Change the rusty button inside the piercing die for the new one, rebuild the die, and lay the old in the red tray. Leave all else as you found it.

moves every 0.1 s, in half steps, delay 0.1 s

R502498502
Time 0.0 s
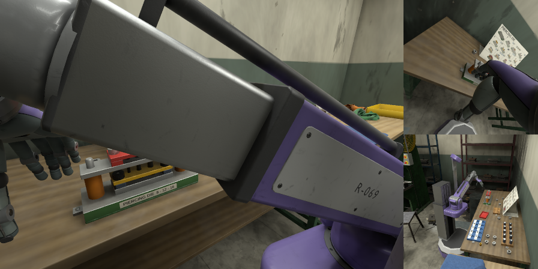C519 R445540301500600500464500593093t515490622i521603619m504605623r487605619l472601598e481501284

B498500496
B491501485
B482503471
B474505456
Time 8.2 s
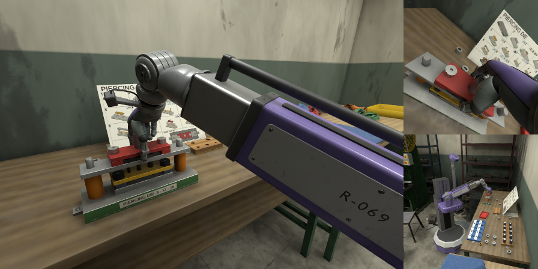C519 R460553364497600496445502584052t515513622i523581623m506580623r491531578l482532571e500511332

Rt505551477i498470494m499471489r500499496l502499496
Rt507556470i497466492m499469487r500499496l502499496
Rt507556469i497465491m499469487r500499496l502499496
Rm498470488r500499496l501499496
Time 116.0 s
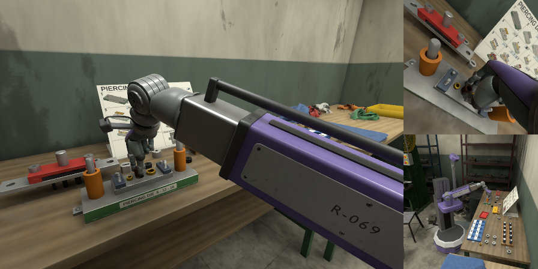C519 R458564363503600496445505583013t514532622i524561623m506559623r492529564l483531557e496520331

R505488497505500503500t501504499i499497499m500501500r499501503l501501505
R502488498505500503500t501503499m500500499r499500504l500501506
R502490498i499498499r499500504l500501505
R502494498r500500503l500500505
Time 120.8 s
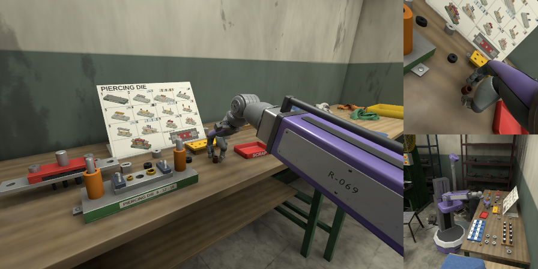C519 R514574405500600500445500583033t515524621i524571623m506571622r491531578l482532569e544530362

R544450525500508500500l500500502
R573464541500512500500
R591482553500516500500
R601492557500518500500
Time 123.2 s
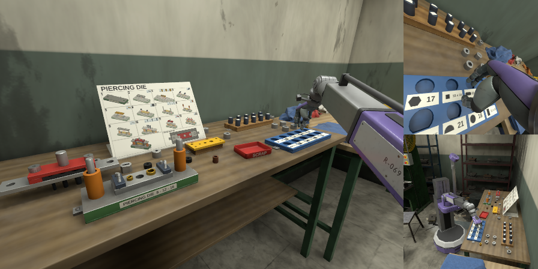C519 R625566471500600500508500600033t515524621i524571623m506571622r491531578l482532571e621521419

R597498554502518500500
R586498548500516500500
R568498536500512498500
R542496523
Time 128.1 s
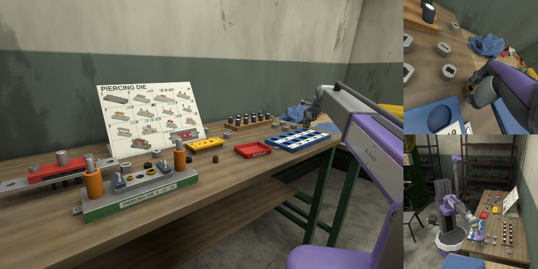C519 R649577504500600500520500598014t515534621i524563623m506563622r492531576l483531567e640530452

Rt501508498i499494499m500496499r500499496l502499496
R500494498t501509498r500499496l501499496
R500482498r500499496l501499496
R498466498t501508498i499496499r500499496
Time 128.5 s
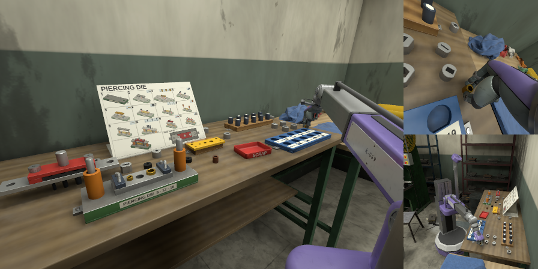C519 R649576504500600500520500598014t515533622i524561623m506562623r492529572l484530562e640529452

R491450492500498500500t501506498i499497499m500498499r500499496l501500498
R481444484t501505498i500498499r500499496l500501500
R450454465500494500500t501504499m500499500r500500498l500502501
R421472447500490502500r500501499l500501502
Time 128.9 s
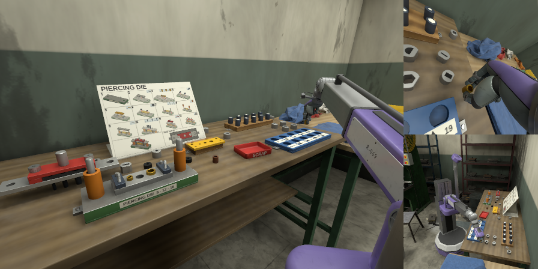C519 R645567501500600500518500598014t515533622i524562623m506563623r492528569l483530560e636522449

R405482436500488500500m500498499l500501503
R401486433500488500500t501505499
R401488433500488500500t501506498m500497499l500500501
R401486433498488502500t501508497i499496499m500497499r500500497l501500500
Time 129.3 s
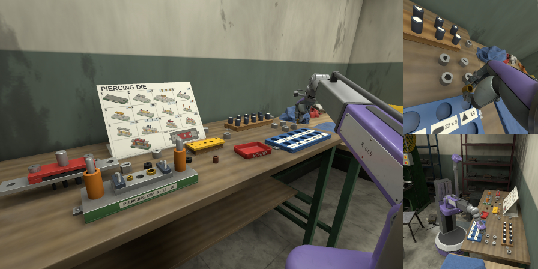C519 R626564489501600501510499599014t515533622i524562623m506563622r492529569l483531562e621520436

R401484433498488502500t501509497i499495499m500496499r500500496l501500498
R401486433500488502500r500499496l501500497
R399488433500486502500t501509497i499494499m500495498r499500496
R401486433500486500500t501508497i499495499r499500496l501500498
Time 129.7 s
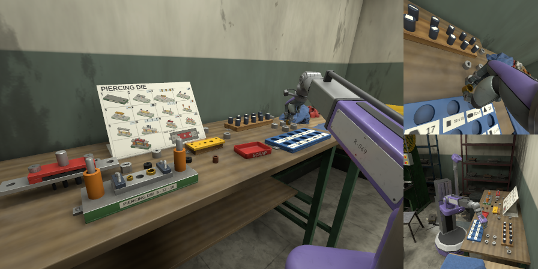C519 R606562476500600500502500600013t516534622i524562623m506563623r492529566l483531558e607518423

R401486433500488500500t501506498i499497499m500497498r499500498l501500500
R403486433500488502500t500505499m500498500l501500502
R401486433498488502500t500504499i499498500m500499500r500501502l501500504
R401486433498488502500r500501503l501500504
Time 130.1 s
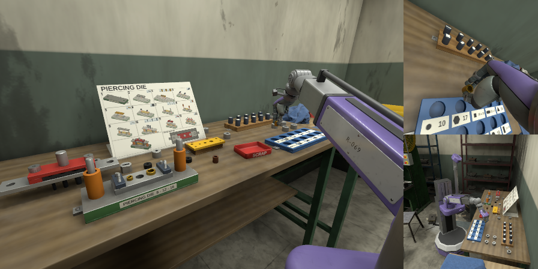C519 R586559463501600500494500600014t515533622i524562623m507563623r492529566l483530559e592517411

R401486435500488502500t501504499i500499500r500501503l501501504
R401486433500488502500t501503499r499500503l500501504
R403486433500488500500m500499499r499500503l500501504
R403486433500488502500l500500504
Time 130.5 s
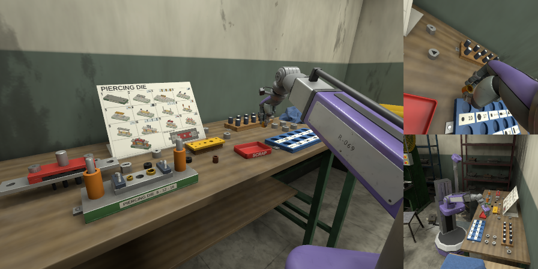C519 R567557450501600500486500599015t516532622i524562623m507563623r492530571l482531563e578516399

R401486435500486502500t500502500i500499500r500500502
R401486435498486502500t500505499i500498500
R403488435498488500500t500507498i499497499m500498499r500500498l501500500
R401486433500488502500r500500497l501500499
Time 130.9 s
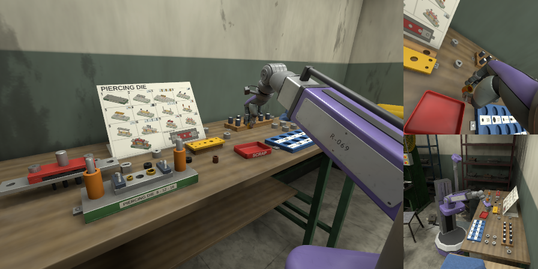C519 R547555438501600500478500597015t515533622i524562623m507563622r492530573l482531565e564514389

R403486433500488502500t501505498l501500498
R401486433500488502500t501509497i499495499m499496499r500500496
R401488435498488502500t502513495i499493499m499493498r500499496l501500497
R401486435500486502500t502514495i499492499r500499496l501500497
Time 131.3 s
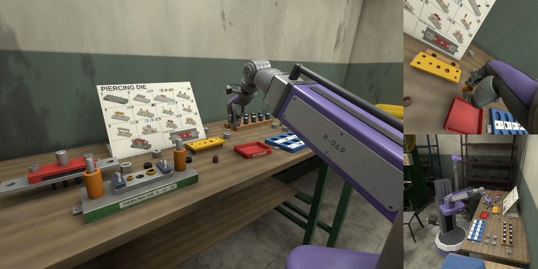C519 R527553425501600500470500595013t516534622i524562623m506562622r492530570l483531562e550513379

R403486435500486502500r500499496l501500497
R403486433500488502500t501511496i499494499m500495498r500500496l501500497
R403486433498488500500t501508497i499496499m500497498r500500496
R401486435498488500500t500506498i499497499m500498499
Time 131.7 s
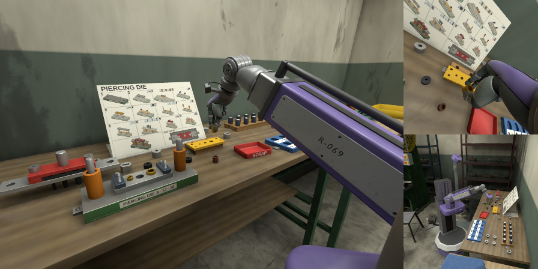C519 R508550412501600500462500593013t516534622i524562623m506562622r492529565l483530558e536511369

R401486435500488502500t500505499i500498500r499501499l501501501
R401486435500486502500t500505499m500499500r499501501l501501503
R403488433500486502500r499501502l501500504
R403488435500488502500t501505499r500500502
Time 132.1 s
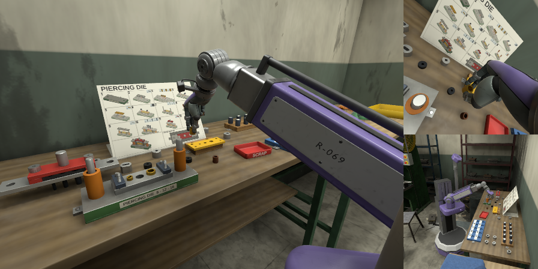C519 R488548399501600501454500589014t515533622i524562623m506563622r492530567l483531560e521508361

R401488435500488502500t501503499i499499500r500500502l501500504
R405492436498488502500r500500502l500501504
R410510439498488502500t500502499m500499500r500500502l500501504
R423532448500490502500r500500502l500501504
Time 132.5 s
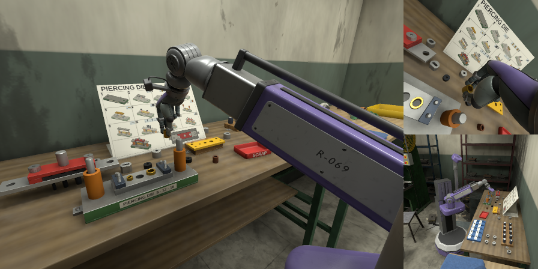C519 R469547387501600500447500585015t515533622i524562623m506563623r492530571l482531563e506507352

R450546465t500504499
R477548483500496502500l501500501
R495532495t500505499i500498500m500498499r499500499
Rl501500499
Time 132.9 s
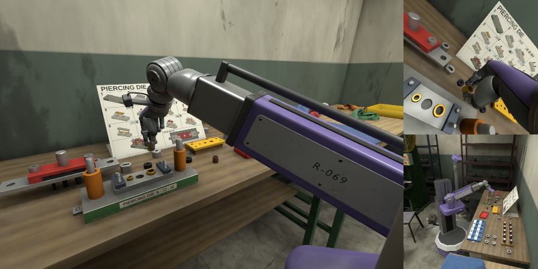C519 R462556382500600500445500583015t515533622i524562623m506563623r492530572l482531565e501515349

Rt500504499r500500498
Rt500503499r500500499l501500500
Ri500499500m500499500l501500501
Rt500502499r500500501l501500502
hold
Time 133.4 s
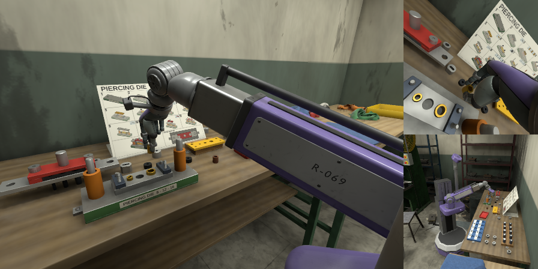C519 R462556382500600500445500583015t515533622i524562623m506563623r492530572l483531565e501515349

R504498503r500500501l500501502
Rt501503499
Rt501504499i499498500
Rt501505499m500498499r500500498l501500500
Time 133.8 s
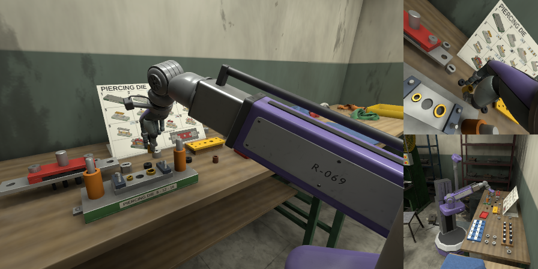C519 R462556382500600500445500583015t515533622i524562623m506563623r492530574l482532566e501515349

Ri499497500m500497499l501500499
Rr500500497l501500498
B496500500
Rt500504499i500498500m500499500 B483500500
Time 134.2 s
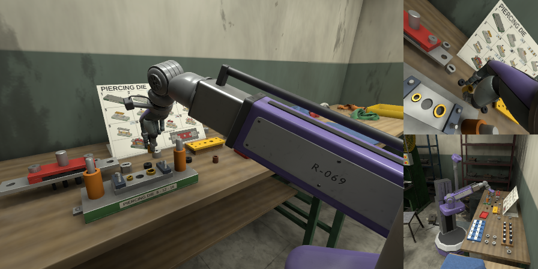C519 R462556382500600500445500583014t515533622i523562623m506562623r492530572l483531565e501515349

Rl501500501 B468501501
Rt500503499i500499500r499500500 B458501501
Rr499500501l500500502 B458501501
Rt500502499r500500502l500500502 B468501500
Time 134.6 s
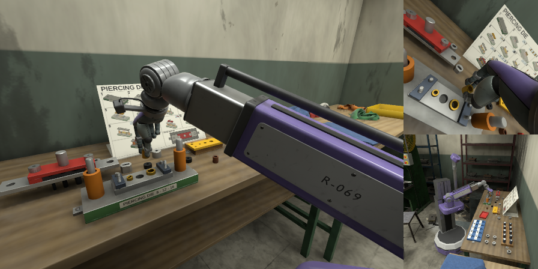C519 R459556368500600500444500583015t515533622i524562623m506563623r492530572l483531565e498515333

Rm501499499l500500503 B484501500
hold
Rr500501501
Rt501506498i500498499m500498499r499500499
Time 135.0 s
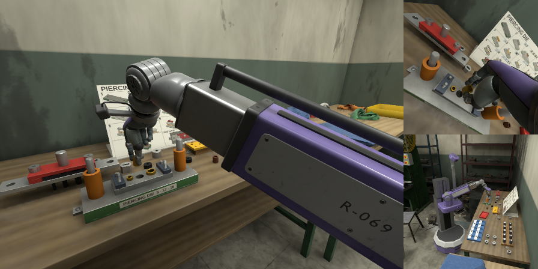C519 R458556363500600500445500583015t515532622i524562623m507563623r492530574l482531567e498515330

Rr500500497l501500499
Rt501508498i499496499m499497499r500499496l501500497
Rt501510497i499495499m499495498r500499496l502500496
Rt501510497i499494499m500494498r500499496l502500496
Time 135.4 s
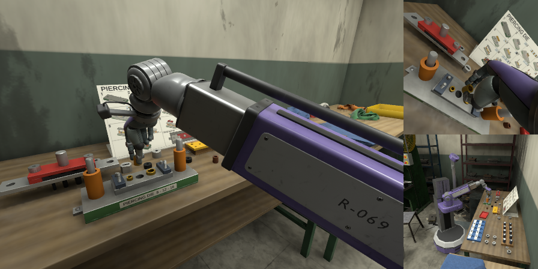C519 R458556362500600500444500583014t515534622i524562623m506563622r492530572l482531565e498515329

Rm500494498r500499496l501500496
Rr500499496l501500496
Rr500499496l501500497
Rt501509497i499495499m500496498r500500496l500500497
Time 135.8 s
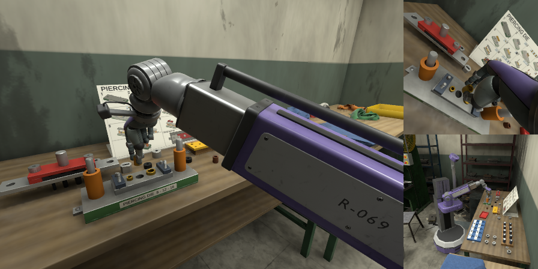C519 R458556362500600500445500583013t515534622i524562623m506562622r492528567l483531559e498515329

R502508500t501508497
R504520501t501508498i499496499m500496499
R504524501t501506498i499497499m500497499r499501498l501500501
R502520500r499501500l501500503
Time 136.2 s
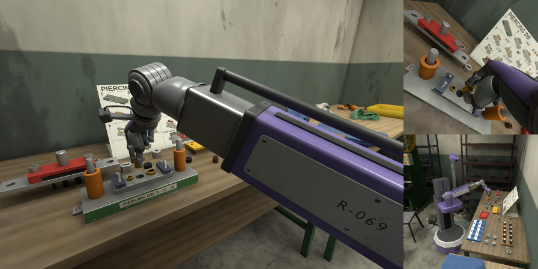C519 R459560363500600500445500583014t515533622i524561623m506562622r492529565l483531557e498517329

R502512500t501505499i500498500m500498500r499501502l501500504
Rr500500503l501500504
Rt500504499r500500502l501500504
Ri500499500m500498499r500500502l500500504
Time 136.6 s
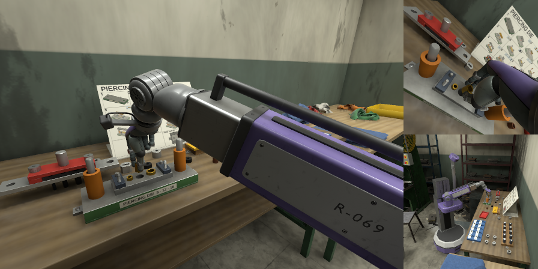C519 R459561363500600500445500583014t515533622i524562623m506563623r492529569l483531561e498519329

Rt500503499m500499499r500501502l500501504
R502504498r500501502l500501504
R500514498r500501502l500501504
R501520496t500502499m500499500r499500502
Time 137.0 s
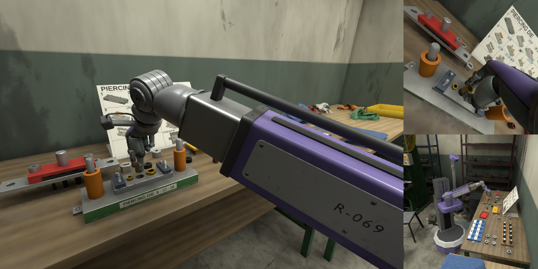C519 R459563362500600500445500583015t515532622i524562623m506563623r492530572l482531565e498520329

R500520498
R500514500498500498500r500500501l501500502
R499506504493500494500t501504499
R501502504m500498499l501500501
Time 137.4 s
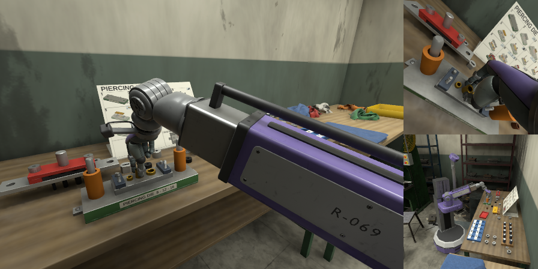C519 R458566362502600498445502583015t515532622i524562623m506563623r492531575l482531567e497522330

R504500501500500502500t501505499r500500498l501500499
R507502495509500506500t501505499
R507502493513500509500i499499500
R504502493t500504499i499497499r500499498
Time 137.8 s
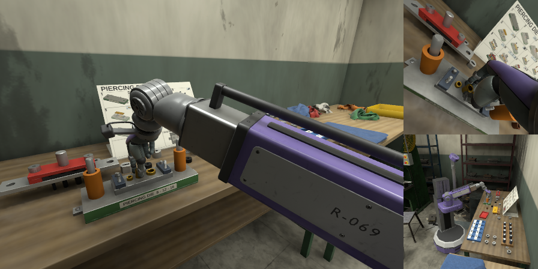C519 R459566362499600502444498583014t516534622i524563623m506563623r492531574l483531566e499523328

R498502498500500500500
R498502502493500496500t500504499i499495499m500496499r500499497l501500499
R500502502t501508498i499494499m500494498r500499496l501500498
R502502502t501509497r500499496l501500497
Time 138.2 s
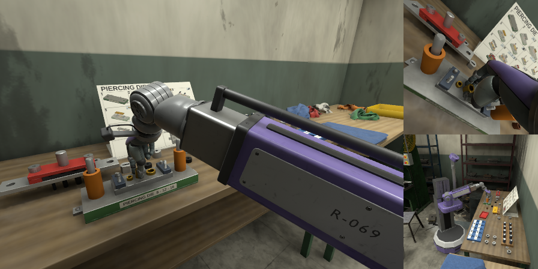C519 R458567362500600500444500583014t515533622i524562623m506563623r492530572l483531564e498523329

Rr500499496l501500496
Rt501508497i499496499r500499496
Rt501507498i499497500m499496499r500500496l501500497
Rt501506499i500498500m499497499l501500499
Rt501504499m500498499r499501499l500500501
Rt500502500i500499500m501499500r500500501l500500501
R502498500t500500499i499500500m501500500
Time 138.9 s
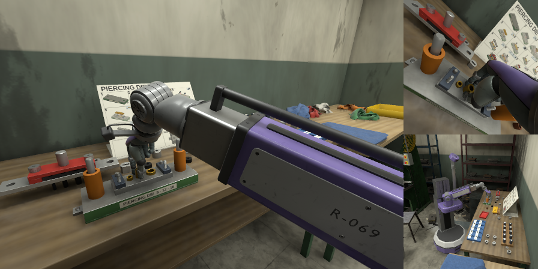C519 R458567362500600500444500583016t515532622i524562623m507563623r493529568l483530560e498524329

Ri500501500m500501500
Rt500499499i500501500
Rt500499500i500501500m500501500
R502496498t500497500i500503500m500503500
R502484498t500494500i500507500m500506500r500500503l500500502
R502472500t500493500i500508500m500508500r499500505l500501504
R504466503500502498500i500506500m500505500r499500505l500501505
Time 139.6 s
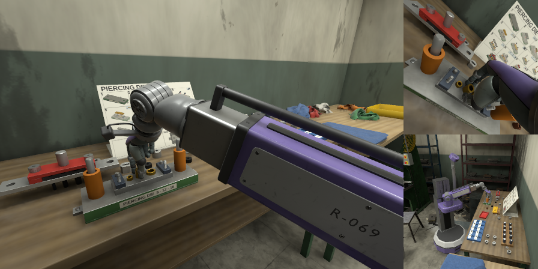C519 R458565362500600500444500583026t515527622i524567623m506568623r493529569l482530561e498522329

R505468505r499502506l500502507
R505480503r500501503l500501503
R504490503r500501503l500501502
Rr500501502l500501502
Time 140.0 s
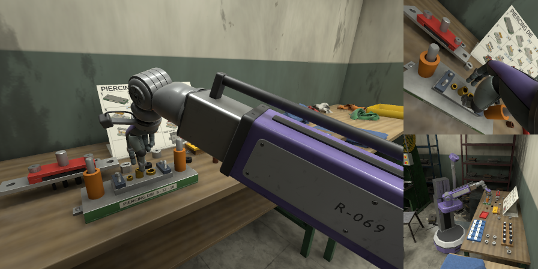C519 R459560363501600500445500584033t515524622i524572623m507572623r492530576l482532567e498518329

R502498500l500500504
Rl500500503
Rt500499500i500502500
Rt500493501i499509500m499493497
Rt500481502i496520499m498483491
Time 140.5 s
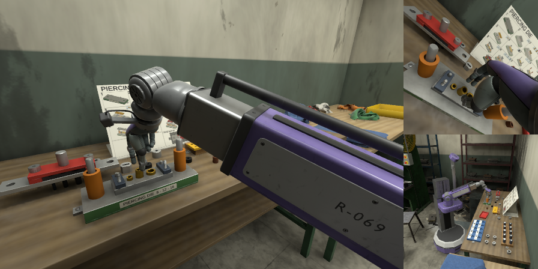C519 R459560363501600500445500584034t515523622i524573623m506572623r492531578l482532570e498518329

Rt500473501i495526497m499473477
Rt500474499i494522495m501474470
Ri495512496m501485480
Rm501493490
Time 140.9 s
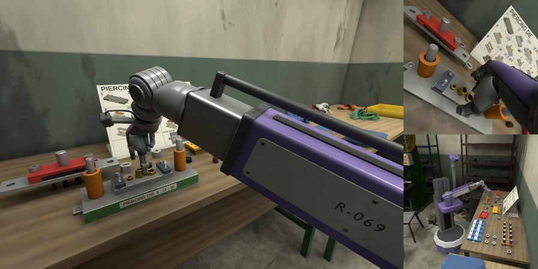C519 R459560363501600500445500584062t515494623i518601620m506541596r492531578l482532570e498518329

Rm500497493
hold
hold
hold
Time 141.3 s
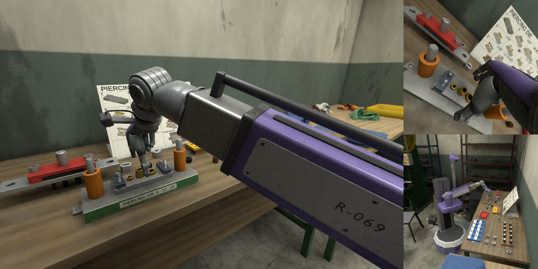C519 R459560363501600500445500584065t515490622i516603618m506537587r492531578l482532570e498518329

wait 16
Rt500501500i500496502
Rt500504500i499484498
Rt500505500i499483496
Rt500505500i500497500
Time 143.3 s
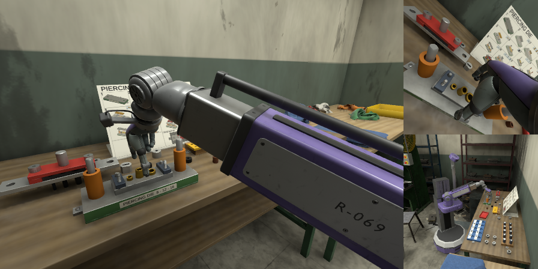C519 R459560363501600500445500584054t515494622i515589618m506537587r492531578l482532570e498518329

Rt500505500i501505503
Rt500505500i501503505
Rt500505500i500496499
Rt500505500i500492493
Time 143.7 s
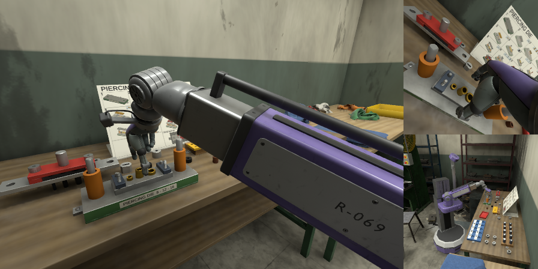C519 R459560363501600500445500584049t515500622i515591621m506537587r492531578l482532570e498518329

Rt500505500
Rt500504498i500496493
Rt500504496i500495493
Rt500503496i501495493
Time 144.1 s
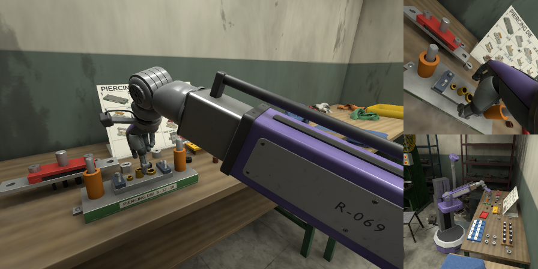C519 R459560363501600500445500584039t515506620i515583612m506537587r492531578l482532570e498518329

Rt500504493i501495493
Rt500504494i501496496
Rt500505492i501496498
Rt500505493i500496500
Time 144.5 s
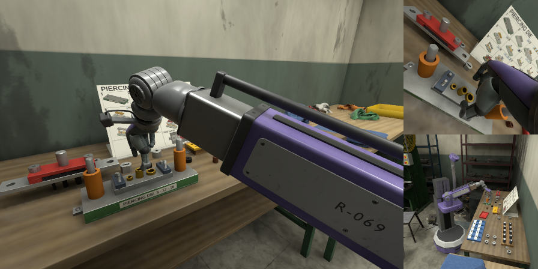C519 R459560363501600500445500584031t515511612i517578605m506537587r492531578l482532570e498518329

Rt500505495i500495500
Rt501505497i500495500
Rt501505498i501495500
Rt501505498i501495500
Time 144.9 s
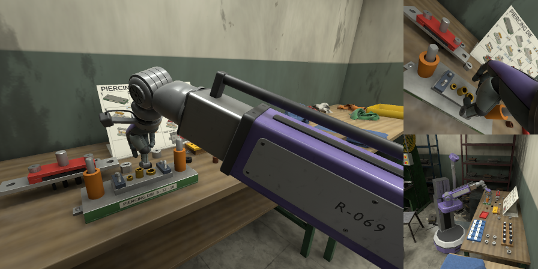C519 R459560363501600500445500584022t516518607i517572606m506536586r492531578l482532570e498518329

Rt501504498i501495500
Rt501504498i501495499
Rt500504498i500495499
Rt500504499i500495499
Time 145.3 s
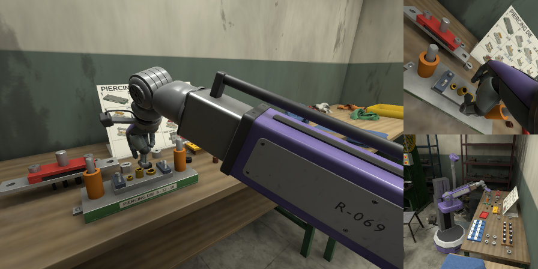C519 R459560363501600500445500584013t517523604i518566605m506536586r492531578l482532570e498518329

Rt500504500i500495500
Rt501504500i501495499
Rt501505500i501495499
Rt501505500i501495499
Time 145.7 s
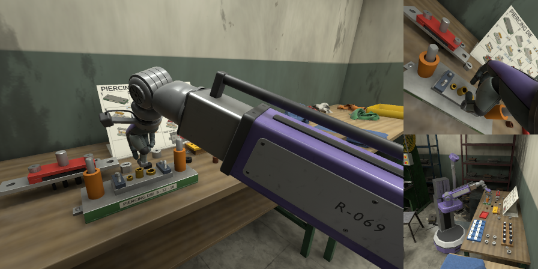C519 R459560363501600500445500584005t517528604i519560604m506536586r492531578l482532570e498518329

Rt500504500i500495499
Rt500504500i501495499
Rt500504500i501496499
Rt500505500
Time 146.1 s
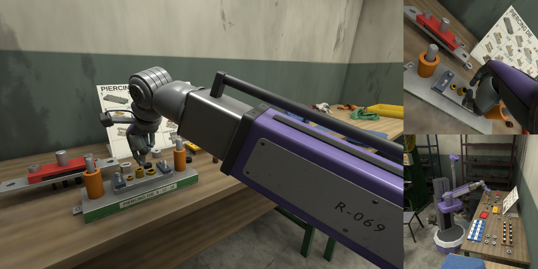C519 R459560363501600500445500584000t518534604i520554603m506536586r492531578l482532570e498518329

Rt500505500
Rt500505500
Rt500504500
R502500500t500504500
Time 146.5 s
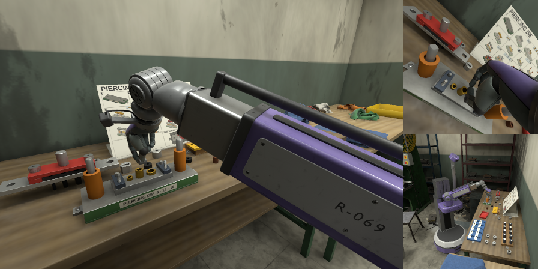C519 R459560363501600500445500584000t518540605i520553603m506537586r492531578l482532570e498518329

R502502500
R502506500t500503499
R500506500t500503499
R500506500t500500498i500498498r500500499
